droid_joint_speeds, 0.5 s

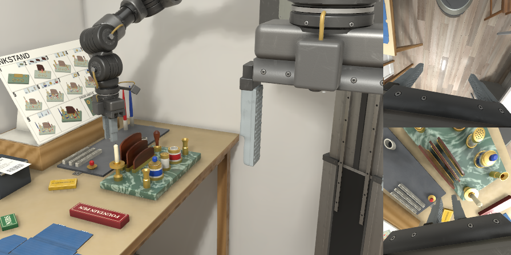R joints 53 71 -81 96 -64 -14 105, 389 -521 931, 1 1 -100, -11 99 1, 23. L joints 121 39 -127 85 -76 25 161, 569 395 1233, 0 0 -100, -50 86 0, 110. Torso joints 921. Base. Camera 858 633 1398, -52 -79 -34, -83 55 -1

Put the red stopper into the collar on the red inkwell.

[-0.06, -0.29, -0.04, -0.90, 0.17, 0.26, -0.24, 0.79, 0.00, 0.00, 0.00, 0.00, 0.00, 0.00, 0.00, 0.00, 0.000, 0.000, 0.000, 0.000]
